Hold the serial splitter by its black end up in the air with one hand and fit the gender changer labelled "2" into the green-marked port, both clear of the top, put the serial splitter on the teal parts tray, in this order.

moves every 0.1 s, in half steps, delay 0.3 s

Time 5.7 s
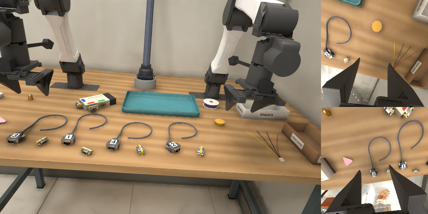C526 R416569396501600503600499500075 L564570396499600502600501500075

hold
R505500509500490502500 L482500494496502502500
R516500520501474506500 L453502485492508503500
R523502530501464508500 L433504482488510503500
R527502533501460508500 L427506483488512503465
R525502533501460506500 L429510483488512503500
R525502533501458506500 L431514481488510503500
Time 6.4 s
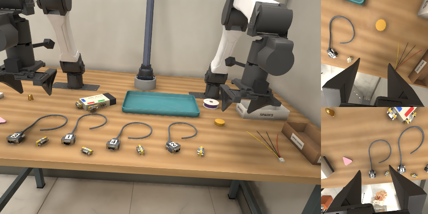C526 R417569398499600504600501507075 L560571394498600499600502498075

R525502533501458508500 L429514481488510503500
R525502533501458508500 L427510481488512503500
R525504533501460508500 L427510483488512503500
R525504535503460508500 L429512481488510503500
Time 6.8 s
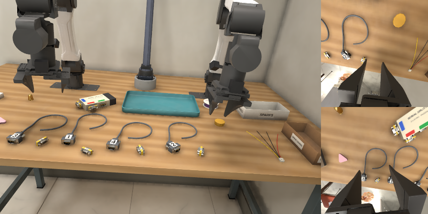C526 R423570405493600504592505538075 L545573390496599490599503489040

R525504533503460508500 L430512479488510503500
R525504531501460506500 L428512479488512503500
R525504531501460506500 L428512479488512503500
R527502533501458508500 L428510477486510503500
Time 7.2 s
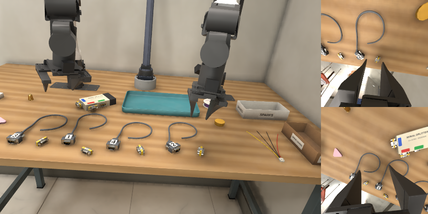C526 R429571412486599504578508562075 L531575387493598482598504481040

R527502533501458508500 L428510477486510503500
R525502531501460508500 L428510477486512503500
R523502530501460506500 L428510479488512503500
R523502532503460506500 L428508479487510505500
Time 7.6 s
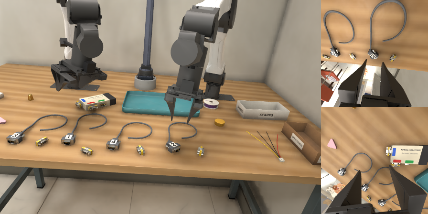C526 R434572418481598501558510581075 L518577383489596475596503473040

R525502533503458506500 L428510479487510505500
R527504531501458508500 L426510479488512503500
R527504531501458508500 L424512479486512503500
R525504531501460508500 L426512479486512503500
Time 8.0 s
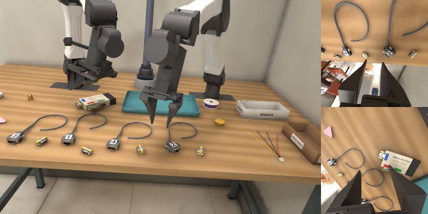C526 R439572424477597498533510594075 L504578379485593468594503465040

R525504531501460506500 L427512481488512503500
R525504533503460506500 L426510479488512503500
R525504533503458506500 L428510479488512503500
R527506531501458506500 L431510481488512503500
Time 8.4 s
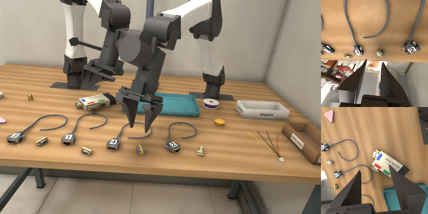C526 R444573431473596492506509599075 L490580376480590462590502457040

R527506531501460506500 L435514484488510503500
R527508531501460508500 L439516484488510503500
R525516531503458508500 L445518485490510501500
R525526533503458508500 L449518487490510501500
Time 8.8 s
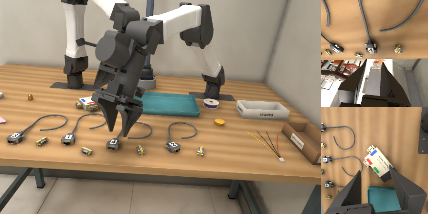C526 R450574437472595487477507597075 L477582372475587456587500450040

R523532530503462508500 L453516489492508501500
R523532528503464508500 L459516492494506501500
R518526520501472506500 L469514491494504501500
R511516511502482504500 L480510496496504500500
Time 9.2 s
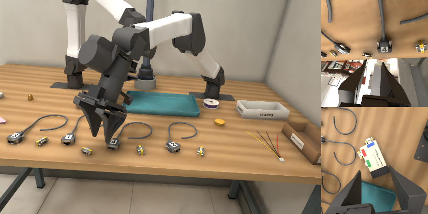C526 R455578443472594481451503587075 L466585370471583452584498445040

R506510505 L488506497
R502506502500496502500
L498504500
R500500500
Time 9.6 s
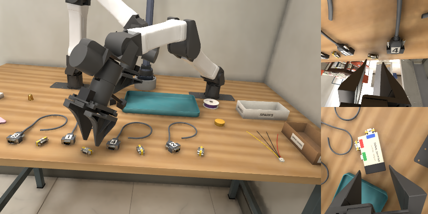C526 R458582447472593478438499578075 L461586369469582451582497443040

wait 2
R502516498502498500500 L494514499500490498500
R502532496506496503500 L488522497500482500500
R502536498 L490522497498486502500
R498530498 L496518500
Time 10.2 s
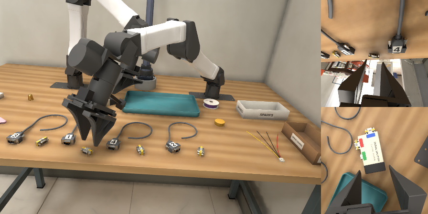C526 R458582447472593478438499578075 L461586368469581451583497444040

R498526500 L500522500
R498524500 L498518498
R498520500 L498516502
R498514500
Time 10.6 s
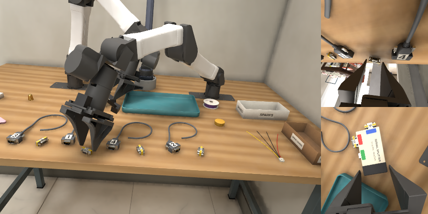C526 R459588447471594480436497577075 L459590368473581448587497450040

L500506500
hold
hold
R498504500502500500460 L498506502500498500460
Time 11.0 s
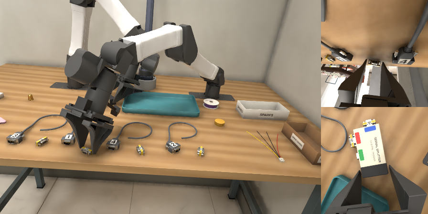C526 R458591447471594480436497577075 L459591367472581448587497450040

R498504500502500500460
R500504500500500500460
R500504500500500500490
R498504500500500500490
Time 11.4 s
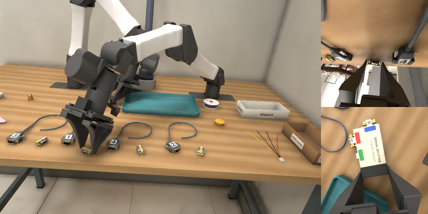C526 R458591447471594480436497577064 L459592368473581447587497451030

R500504502500500500490
R498504500
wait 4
R502488498 L502472498498514498500
R506472497498498498500 L506444499496528498500
R508464497496498498500 L509438509494538495500
R506464497 L521446516494540495500
R506466497496498502500 L532458523492540495500
R507468495 L538466526492540497500
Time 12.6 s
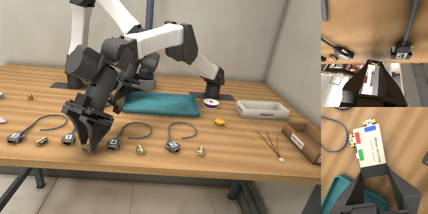C526 R459589447472594480436497576063 L460588367469581450582496443030

R513472491492496503500 L541470530492542497500
R519478488489496507500 L539472530492542497500
R522480484489494509500 L537476532494542495500
R522480482489494507500 L535478532494540495500
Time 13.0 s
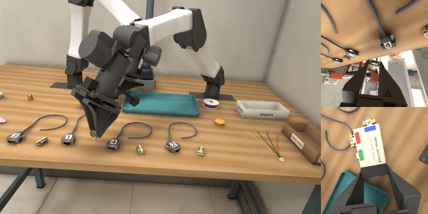C526 R461584446473594479435498576063 L465581372459580456563490423030

R524480482487494507500 L537480534494540495500
R526480480487494507500 L541480536495542493500
R528482481487492509500 L541476534494542495500
R528482479487492507500 L541474534494542495500
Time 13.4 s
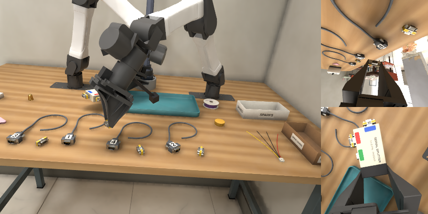C526 R466582444471592474433501574063 L472577378451580466539485409030

R528482479487492507500 L541474534494542495500
R526482478485492507500 L541476536494542495500
R528480481485492509500 L541478536494542495500
R528480481487492509500 L539478536494540495500
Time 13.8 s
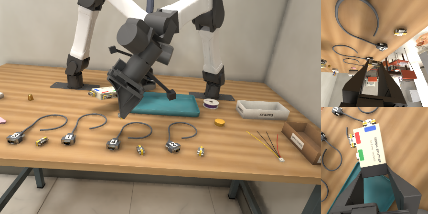C526 R472580442470589467430503572063 L480573385446581478511481402030

R528480481487492507500 L539478536494540495500
R526480480487492507500 L539480536494542495500
R524480480487494507500 L537480538494542495500
R522482480487494507500 L530482543494542495500
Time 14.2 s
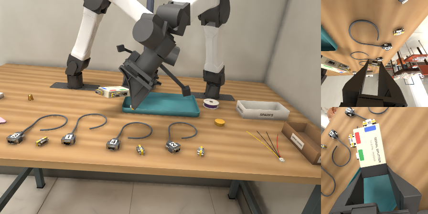C526 R478578438469586460427506568063 L487569391444582491482477404030

R517484486489494507500 L515490552494542495500
R509488491 L500498558494542495500
R503488492 L490506559494538495500
L482510557494534495500
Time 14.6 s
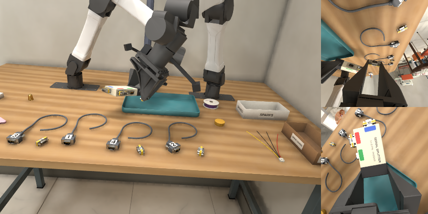C526 R483576436469583454425509566063 L494566398446584503455475414030

L486508541496524496500
L492502523498514498500
L499498512498506500500
hold
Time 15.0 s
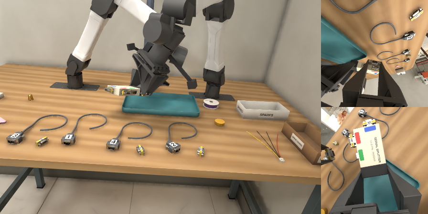C526 R485575435469582452425509565063 L492567409451586513434474430030

L500498504
hold
L498496502498502500500
hold
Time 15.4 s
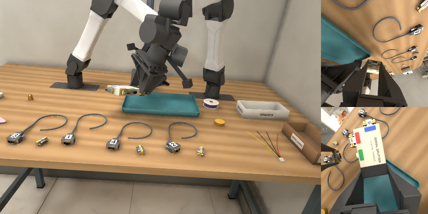C526 R485575435469582452425509565063 L492568412453587516430474434030

hold
hold
L489500509500502502500
L480506520502502504500
L477512528501502506500
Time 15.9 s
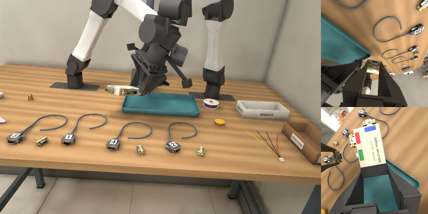C526 R485575435469582452425509565063 L491568412453587516429474434030

L481514526502502504500
L484508521
L485502513
L489500509498500502500
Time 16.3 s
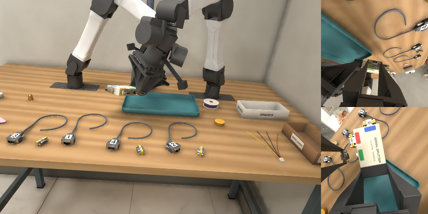C526 R485575435469582452425509565063 L489570415452586517429473435030

L493500505
hold
hold
hold
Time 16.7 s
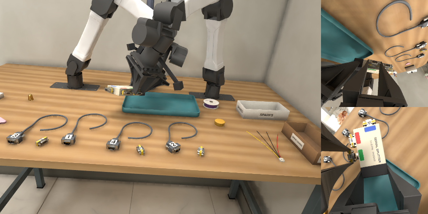C526 R485575435469582452425509565063 L486571418451586517429473435030

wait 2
L498498504500498500500
L497498506502498500500
L498498504
R499490494 L496498502
R503490494494496503500 L493498507500500502500
R507488491492496501500 L489498511502502504500
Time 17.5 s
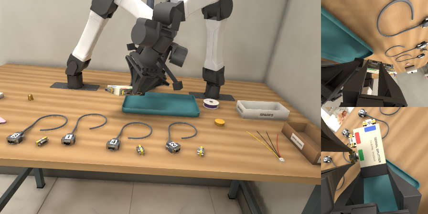C526 R485575435469582452425509565063 L486572419451586518429473434030

R511486485490494499500 L482496516503504506500
R518482482488492497500 L478496522507506507500
R522482480486492497500 L475494528507508509500
R524482480486490495500 L473494530509508509500
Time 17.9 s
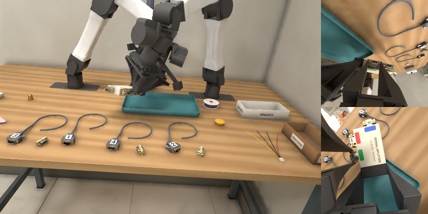C526 R485575435469582452424509565063 L485572419451585518430473434030

R522480476486490495500 L473494530
R524480478 L473492530509508511500
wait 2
R545476472481486486500 L448482537510514521500
R563474468478482480500 L428470543509518531500
R576466459472478477500 L416466558515522536500
R587458452466476473500 L404464575520528540500
R600448443461472468500 L395460592526534545500
R613438437453470463500 L385454607531538549500
R625430430448468461500 L377450625537542552500
R634422425444466456500 L370448638543544556500
R634420425444466456500 L372448636543544556500
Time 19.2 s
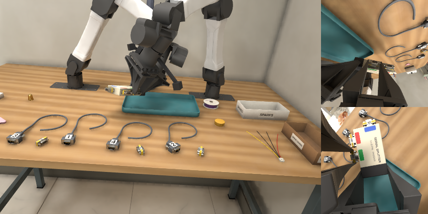C526 R486575435470582451424511564063 L484571420450585519430473434030

R634422427 L374448635541544556500
R623432432450468459500 L382454619535540552500
R612444441457472464500 L392460602530534547500
R600454447463474468500 L401464587524530543500
R585462454468476473500 L411470572518526538500
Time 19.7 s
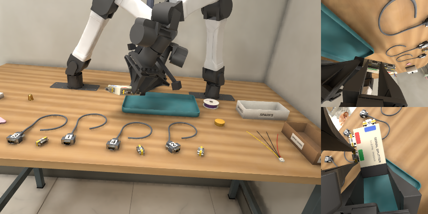C526 R486575435470582451424511564063 L484571421450585519429474434030

R572468463474480477500 L420472555513520535500
R557476469480484482500 L432476540507516529500
R539478474483488488500 L453484532504512518500
R518480480486492495500 L473492526503506510500
R505484488492496499500 L487496513500502504500
R492490499498500504500 L498498498494498499500
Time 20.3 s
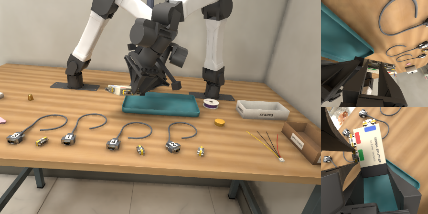C526 R486576435469582452424509564063 L484572421451585518430473434030

R479492512503504508500 L512500483488494495500
R466494521507508513500 L523502470485490492500
R462494518507510515500 L523502470487490491500
R464494515507508513500 L521500474489492491500
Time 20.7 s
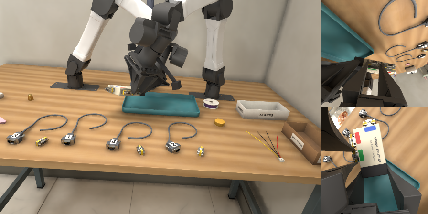C526 R485576435468582452424508565063 L485572420451586516431473433030

R475492508503506510500 L512500483492496495500
R488490503499500506500 L503498494496498498500
R494488499496498504500 L498498500500500500500
R496488496496498502500 L498496500500500502500
R499488494 L498496502
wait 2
L498498500500500500510
L498498500500500500508
hold
L496498502
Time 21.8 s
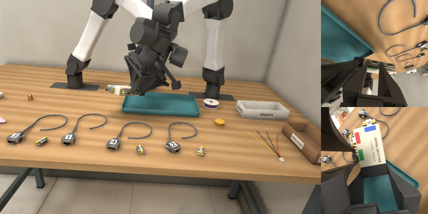C526 R485576435468582452424508565063 L484572421450585516431472434030

L498498500
L509498487502500500500
L523498474
L535492451502500500500
L542486436
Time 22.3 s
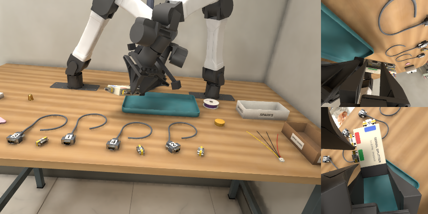C526 R485576435468582452424508565063 L484572420450585516431472434038

L548482420502498498500
L556484417500494496500
L574488425499482492500
L594494439497472488500
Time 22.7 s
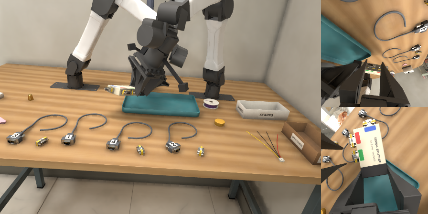C526 R485575435468582452424508565063 L490570412450585516431473433038

L607502448497466486500
L613508453498464484500
L615510457500462484500
L613510455500462484500
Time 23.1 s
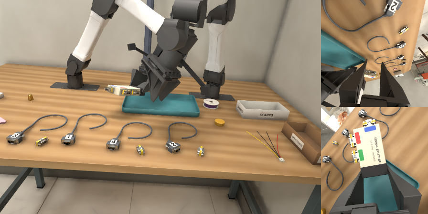C526 R485575435468582452424508565063 L504568397453588511437475427038

L609508454498464484500
L607508454498464484500
L607508454498462484500
L603508458497464486500
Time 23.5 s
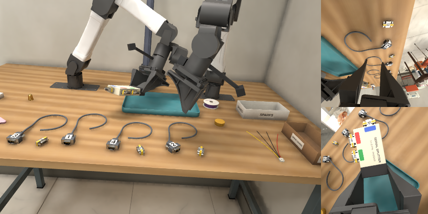C526 R485575435468582452424508565063 L523570389461592501452480414038

L567506472499476492500
L529504487498490496500
L509500493
hold
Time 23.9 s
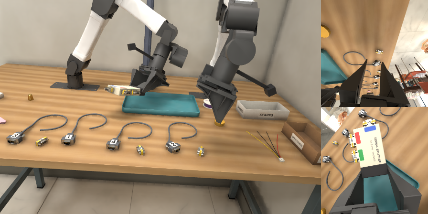C526 R485575435468582452424508565063 L545572381473596491473483405038

R500488496496500500508
R506486501503510492500
R513484507510522485500
R521482512514528479500
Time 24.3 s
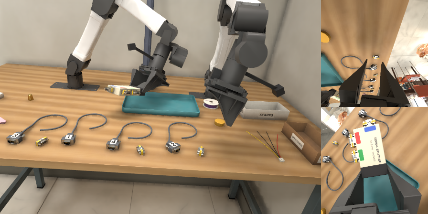C526 R485575435468582452424508565063 L550572379476596489479483404038

R521484512514530479500
R521486514516530479500
R521486514516530479500
R523484514516530479500
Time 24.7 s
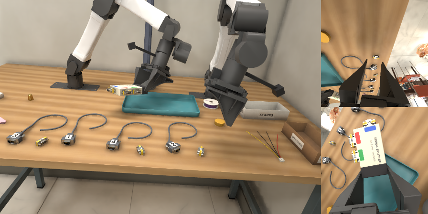C526 R488574437472588462434511574064 L550572379476596489479483404038

R523482514516530479500
R525480514516530479500
R525480514516530477500
R527478515516528475500
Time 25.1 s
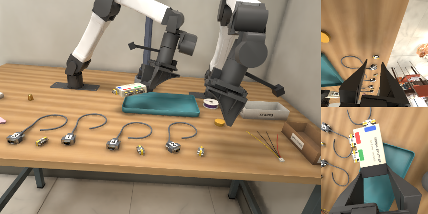C526 R493573441481596479453509588064 L550572379476596489479483404038

R525484516516528477500
R532504517514524483500
R538528518511516487500
R533546509505508492500
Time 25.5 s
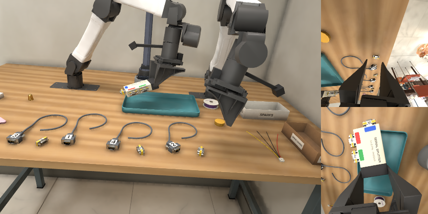C526 R499571444494600494472504596064 L550572379476596489479483404038

R522552502500504498500
R516552502
R516548504
R516544504
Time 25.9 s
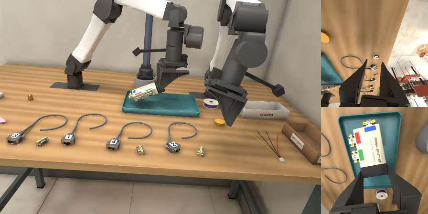C526 R507576448504600503484498599064 L550572379476596489479483404038

R512546503500500502508
R508544501
R504538500
R504526498
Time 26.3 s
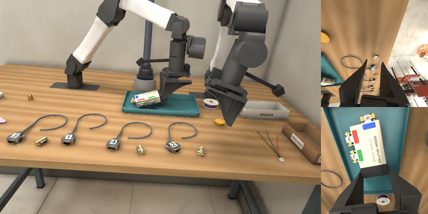C526 R510584448504600503484498599064 L550572379476596489479483404038

R502518498
hold
hold
R502514500498500502511
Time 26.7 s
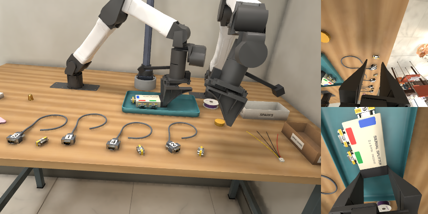C526 R511590449503600503484497599064 L550572379476596489479483404038

hold
hold
R504510498
R504506498
R504484498498500498500
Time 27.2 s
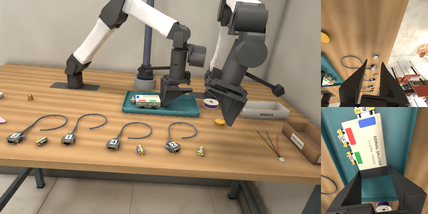C526 R511590449502600502484498599075 L550572379476596489479483404038

R504458498498500496500
R500440496
R491434491498500496500
R471436487
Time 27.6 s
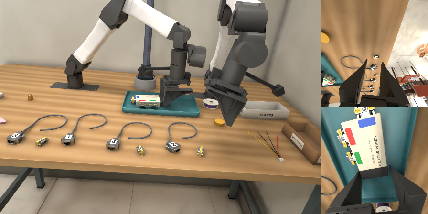C526 R511590449502600503484498599075 L550572379476596489479483404038

R449440483500502498500
R437442482
R439448484
R459464492
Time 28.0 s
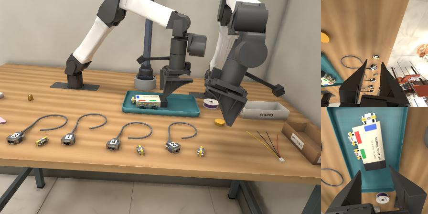C526 R508579447503600503484498599075 L550572379476596489479483404038

hold
hold
hold
hold
